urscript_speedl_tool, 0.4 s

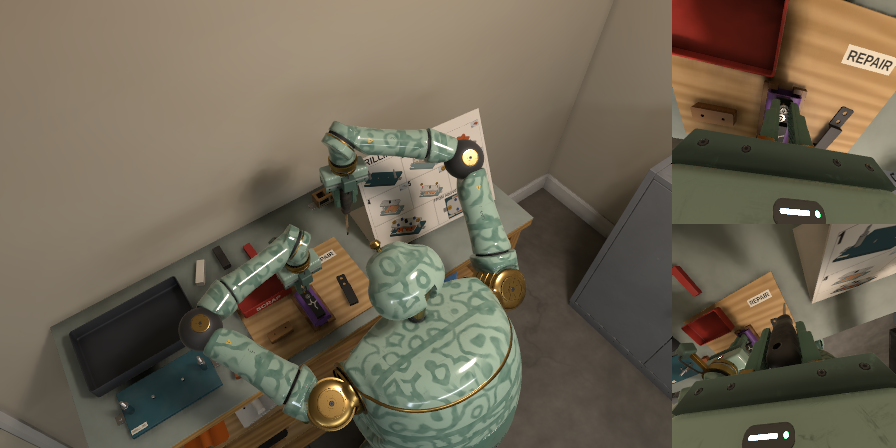R -41 1020 856, -1 100 -1, 94 1 34, 33. L -167 1205 708, -1 100 1, 84 0 54, 13. Base. Camera 1269, -5 79 61, 100 6 0

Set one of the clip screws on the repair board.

speedl(in_tool([0.000, 0.000, 0.000, 0.00, 0.00, 0.00]), a=5) # right
rq_move(255) # right
speedl(in_tool([-0.031, -0.065, -0.040, 0.00, 0.00, 0.00]), a=5) # left
rq_move(234) # left
set_base([0.000, 0.000, 0.000])
